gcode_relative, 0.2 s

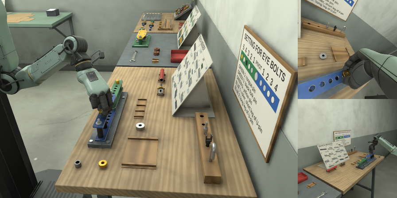R 479 -81 114, 0 0 -100, 69 -73 0, 20, tips 18 37 149, 32 74 149, 8 76 150, -13 52 67. Base. Camera 750 -856 626, -10 86 -50, 99 11 -1

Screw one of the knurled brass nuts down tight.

G91 G1 X0.4 Y0.4 Z0.1 A0.1 B0.0 C-5.1 S0.0
